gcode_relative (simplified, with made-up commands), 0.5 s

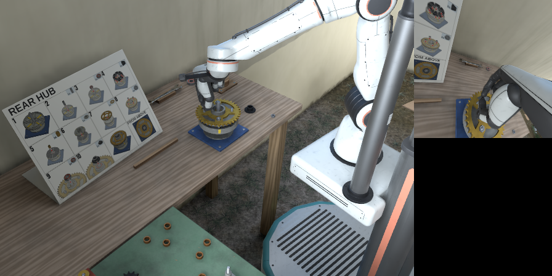R 460 328 119, 5 -2 -100, 91 -41 5, 0, tips 25 52 155, 26 80 157, 9 64 90, -15 61 80, -31 60 72. Base. Camera -481 1053 957, 61 -47 -64, -62 -78 -1

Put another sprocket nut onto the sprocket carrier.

G91 G1 X0.6 Y0.1 Z-14.8
